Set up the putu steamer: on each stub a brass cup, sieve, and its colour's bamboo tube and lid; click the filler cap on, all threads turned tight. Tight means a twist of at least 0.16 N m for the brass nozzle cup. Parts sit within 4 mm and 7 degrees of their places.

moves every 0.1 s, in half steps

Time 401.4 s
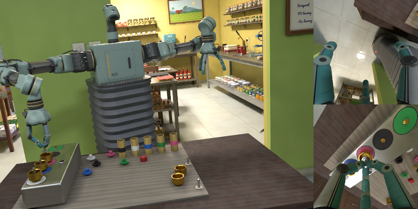C514 R376599529500600500591500541003t500490646i508505646m492505646e328528580 L567558660499600500448500415142t500582647i571459647m429459647e575525725

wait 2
R499498501
hold
R501498501
hold
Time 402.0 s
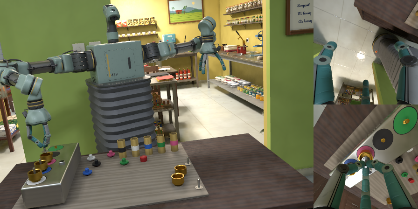C514 R376599529500600500591500541003t500490646i508505646m492505646e328528580 L567558660499600500448500415142t500582647i571459647m429459647e575525725

hold
hold
R500508500
R501520499
R500528500
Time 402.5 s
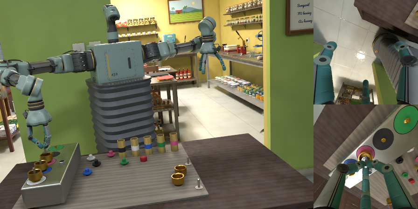C514 R377601529500600500591500541003t500490646i508505646m492505646e329529580 L567558660499600500448500415142t500582647i571459647m429459647e575525725

R500530500
R499526501
R499520501
R499512501
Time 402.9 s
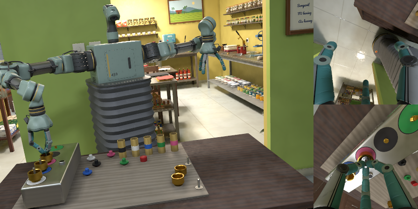C514 R377606529500600500591500541003t500490646i508505646m492505646e330530579 L567558660499600500448500415142t500582647i571459647m429459647e575525725

R499508501
hold
hold
hold
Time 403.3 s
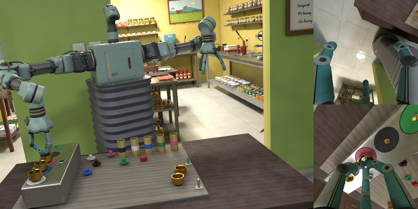C514 R377607529500600500591500541003t500491646i508505646m492505646e330531579 L567558660499600500448500415142t500582647i571459647m429459647e575525725

R499498501500504500500t500504498i495497497m505498497
R499498501500506500500t500499500i499500500m501500500
Rt500498500i501501500m499501500
R500494503t500497500i502501500m498501500
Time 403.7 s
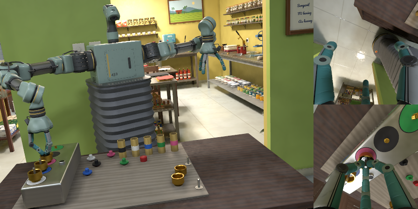C514 R377607529500600500592500539006t500489646i510506647m491505647e330531579 L567558660499600500448500415142t500582647i571459647m429459647e575525725

R499480504500498500500t500497500i503502500m497502500
R500462503500494500500t500493500i507504500m492504500
R507444507500488500500t500485500i514508500m486508500
R522436515500482500500t500479500i519511500m480511500
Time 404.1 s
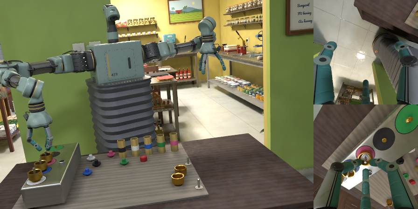C514 R378601529500600500590500543028t500477646i519511646m481511646e329529579 L567558660499600500448500415142t500582647i571459647m429459647e575525725

R551446531500472500500t500482500i516509500m484510500
R578464545500464500500t500489500m489506500e525482479
R598484556500460500500i505503500e537486469
R607496561500460500500m498501500e551490460
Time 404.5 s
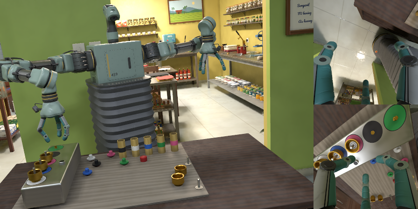C514 R391595537500600500579500561058t500463646i532518647m468518647e332526577 L567558660499600500448500415142t500582647i571459647m429459647e575525725

R610504564500460500500e561492455
R610510567501458499500
R610512567501458499500
R610514567501458499500
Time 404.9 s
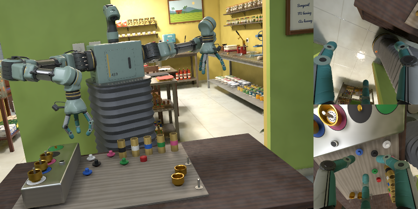C514 R411597548500600500561500579058t500463646i532519647m468518647e343525569 L567558660499600500448500415142t500582647i571459647m429459647e575525725

R610514564500460500500
R610514564500460500500
R610514564500460500500
R610514564501458499500e612506462
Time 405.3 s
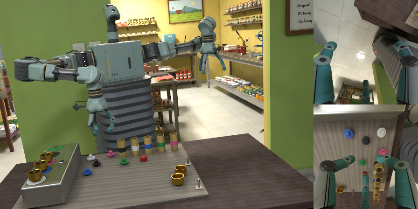C514 R431600559499600500540501592059t500463646i532519647m468518647e360526561 L567558660499600500448500415142t500582647i571459647m429459647e575525725

R610516564501458499500e622506469
R607518564501458499500
R606528563500460500500
R600528560499460499500
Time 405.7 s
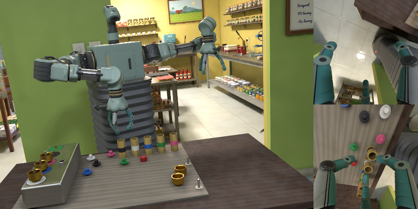C514 R451604570499600500515500599059t500463646i532519647m468518647e382528556 L568558660499600500448500415142t500582647i571459647m429459647e575526725

R584536551500460497500
R564542540500460497500
R538540524501468499500
R517532511500478500500
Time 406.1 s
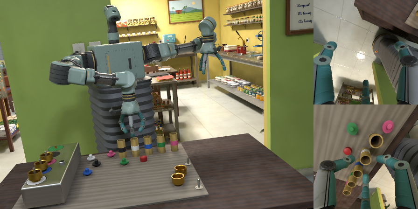C514 R462611577499600500493500600059t500463646i532519647m468518647e397533555 L568558660499600500448500415142t500582647i571459647m429459647e575526725

R504520504500488500500
hold
hold
hold
R496508499t500504500i496498500m504498500
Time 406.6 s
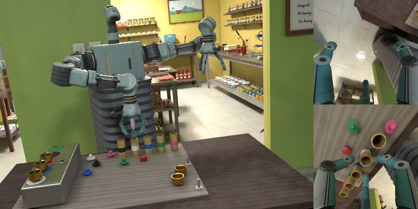C514 R463613577499600500489500599059t500463646i532519647m468518647e399534555 L568558660499600500448500415142t500582647i571459647m429459647e575526725

R493520499t500505500
R491530497i496497500m504498500
R493530499t500505500i496497500m504498500
R496526499t500505500i496498500m504498500
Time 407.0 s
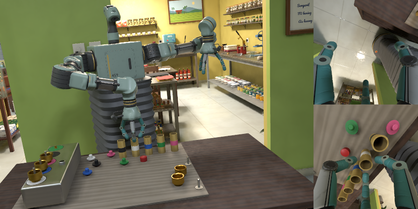C514 R462618576499600500489500599048t500468646i528516647m472516646e398537556 L568558660499600500448500415142t500582647i571459647m429459647e575526725

R497518500t500505500i496498500m504498500
R499510501t500505500i496498500m504498500
Rt500505500i496498500m504498500
Rt500505500i496498500m504498500
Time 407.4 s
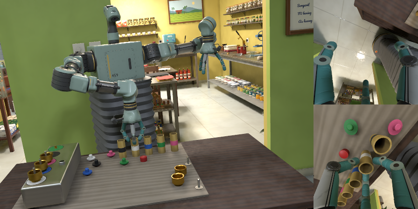C514 R462621576499600500489500599037t500475646i523513647m477514646e399539556 L568558660499600500448500415142t500582647i571459647m429459647e575526725

Rt500505500i496498500m504498500
Rt500499500i496497500m501499500
Rt500504498i494496497m506496497
Rt500509496i489493494m512493494
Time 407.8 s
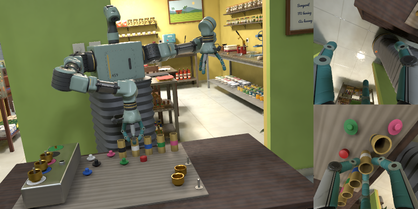C514 R462621576499600500489500599032t500476646i521511646m478512646e399539556 L568558660499600500448500415142t500582647i571459647m429459647e575526725

R497488500t500514494i484491492m517491492
R497470500i485492493
R496442499499504499500
R493412496500510500500
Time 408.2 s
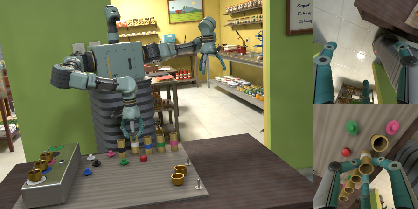C514 R462615576499600500490500600030t500478646i521511646m479512646e398536556 L568558660499600500448500415142t500582647i571459647m429459647e575526725

R483390486500516500500i484493493
R469382471500520500500
R452390455500524500500
R437404439501524499500
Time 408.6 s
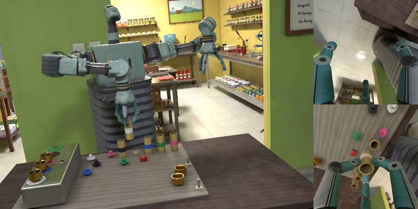C514 R456595570500600500503500600030t500478646i520511646m479512646e390524555 L568558660499600500448499415142t500582647i571459647m429459647e575526725

R427422426501524499500
R418440415500524500500
R413458411500524500500
R409470407500524500500
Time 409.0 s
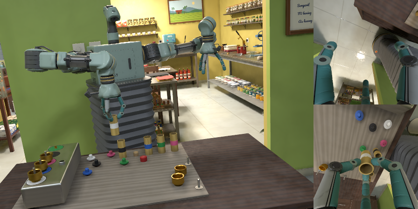C514 R442585555500600500518500598030t500478646i520511646m479512646e374518558 L567558660499600500448500415142t500582647i571459647m429459647e575526725

R406478407500524500500
R405482406499524501500
R407484406499524501500
R407484406499524501500e457490517
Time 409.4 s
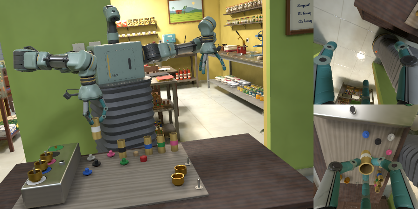C514 R428582540500600500530500595030t500478646i520511646m479512646e361517562 L567558660499600500448500415142t500582647i571459647m429459647e575526725

R407486406500524500500
R407484403500524500500
R407486406500524500500
R407484406499524501500
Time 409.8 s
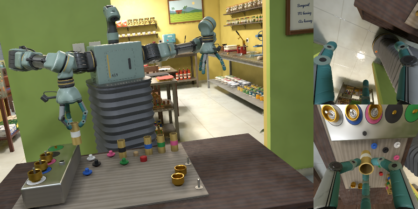C514 R410580521500600501546499589030t500478646i520511646m479512646e355516564 L567558660499600500448500415142t500582647i571459647m429459647e575526725

R407486406499524501500
R407486406499524501500t500511496i484494493m515490493
R407492406499524501500
R409496407499524501500
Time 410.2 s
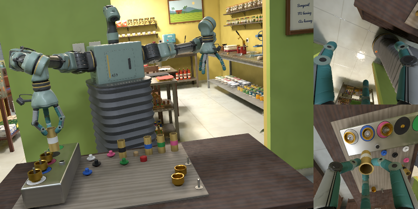C514 R393578504500600501559499581030t500478646i520512646m478512646e355516564 L567558660499600500448500415142t500582647i571459647m429459647e575526725

R416506414497524500500
R430518429497524500500
R449526449499522501500
R471530473499516501500t500511495i485492493m517491492
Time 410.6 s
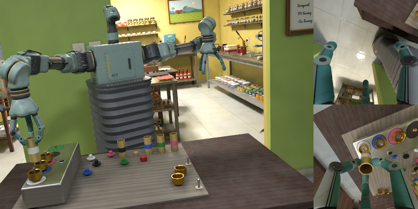C514 R382582491500600501569499572030t500478646i520512646m478512646e364520560 L567558660499600500448500415142t500582647i571459647m429459647e575526725

R487526491499510501500
hold
hold
hold
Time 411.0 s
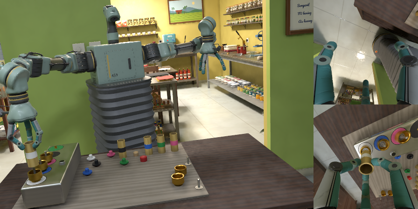C514 R381585490500600500572500570030t500479646i520512646m479512646e365522559 L567558660499600500448500415142t500582647i571459647m429459647e575526725

hold
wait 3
R500496506
hold
hold
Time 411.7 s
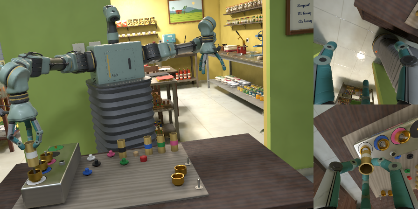C514 R381585491500600500572500570030t500479646i520512646m479512646e365522559 L567558660499600500448500415142t500582647i571459647m429459647e575526725

hold
R497506500
R496516499
R497524500
R499526501
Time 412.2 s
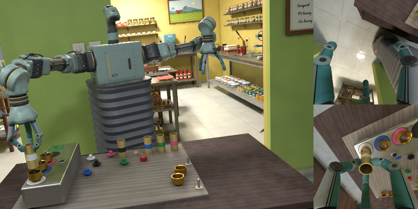C514 R381587490500600500572500570030t500479646i520512646m479512646e366523559 L567558660499600500448500415142t500582647i571459647m429459647e575526725

R500528503
R500526503i484493493m517492492
R499526504
R499524504
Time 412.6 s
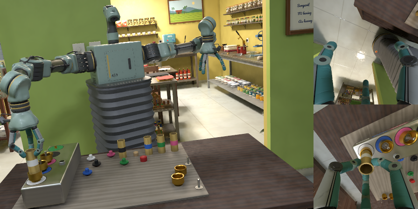C514 R381592490499600500572500570030t500479646i520512646m479512646e366526559 L567558660499600500448500415142t500582647i571459647m429459647e575526725

R499520504
R499516504
hold
hold
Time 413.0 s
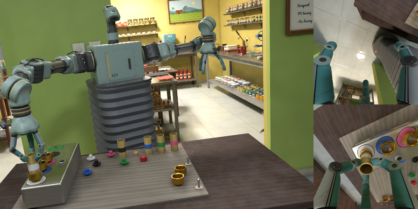C514 R381596490500600500571500570030t500479646i520512646m479513646e366528559 L567558660499600500448500415142t500582647i571459647m429459647e575526725

hold
R499498501500504500500t500505498i492496497m509495497
R499494501500506500500t500499500i499500500m501500500
R500478503500504500500t500499500i501501500m499501500
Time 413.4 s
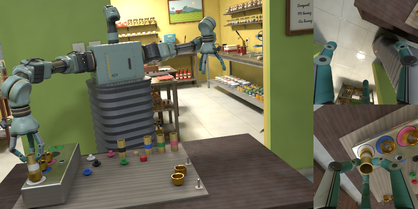C514 R381595490500600500573500568033t500477646i521512646m478513647e366528559 L567558660499600500448500415142t500582647i571459647m429459647e575526725

R500460506500496500500t500498500i502501500m498501500
R512446517499490499500t500497500i503502500m497502500
R529444533500484500500t500491500i507504500m493504500
R554456556500478500500t500488500i509505500m491505500
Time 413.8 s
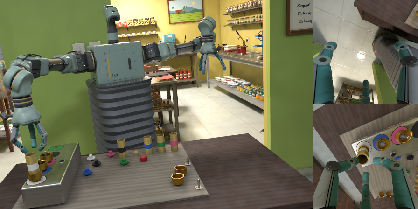C514 R384587493500600500568500573044t500471646i526515646m473516647e363523560 L567558660499600500448500415142t500582647i571459647m429459647e575526725

R578476575500474500500t500490500
R592496589500472500500i505503500m496502500
R598508594500472500500t500497500
R600514595501472499500
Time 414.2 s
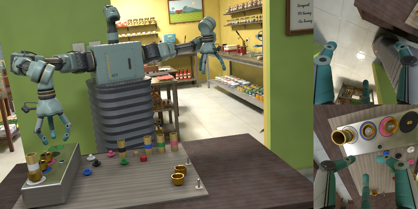C514 R400586508499600499555501583058t500463646i532519647m468519647e356520563 L567558660499600500448500415142t500582647i571459647m429459647e575526725

R600518595501472499500
R598520594501472499500
R598520594501472499500e529500489
R598520594501472499500
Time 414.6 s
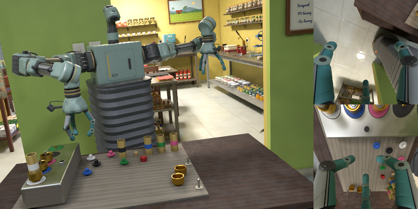C514 R418590524500600500540500592059t500462646i532519647m468519647e358521562 L567558660499600500448500415142t500582647i571459647m429459647e575526725

R598520594501472499500
R598520594500472500500
R598520591500472500500
R597522593501472499500
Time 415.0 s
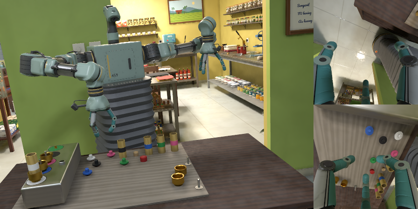C514 R436594540499600500524501597059t500462646i532519647m468519647e368521559 L568558660499600500448500415142t500582647i571459647m429459647e575526725

R597522593501472499500
R597522593501472499500
R597520593500472500500
R597522593500472500500
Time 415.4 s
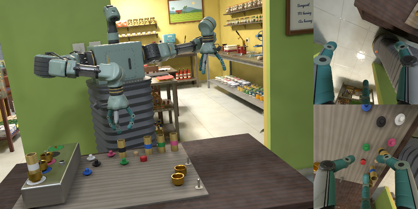C514 R454599557499600500506500600059t500462646i532519647m468519647e383524556 L568558660499600500448500415142t500582647i571459647m429459647e575526725

R597526593500472500500
R594530590501472499500
R591536587501472499500
R578540575500472497500
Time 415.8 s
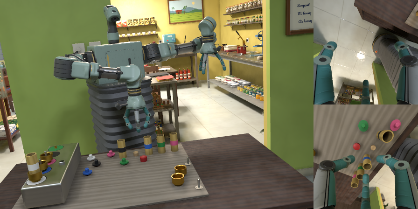C514 R471605572499600500489500599059t500462646i532519647m468519647e402528556 L568559660499600500448500415142t500582647i571459647m429459647e575526725

R562546560500474497500
R537544537501478499500
R516538518500484500500
R503522506
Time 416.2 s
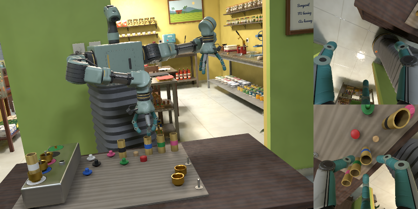C514 R478612579499600500476500597059t500462646i532519647m468519647e413534558 L568558660499600500448500415142t500582647i571459647m429459647e575526725

hold
hold
hold
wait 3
R494498500
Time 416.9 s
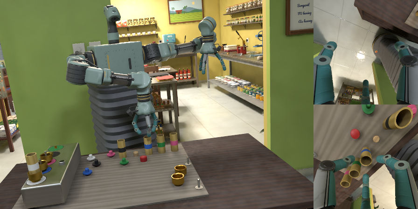C514 R478613579499600500476500597059t500462646i532519647m468519647e414534558 L568558660499600500448500415142t500582647i571459647m429459647e575526725

hold
hold
hold
hold
R496508499t500504500i496497500m504497500
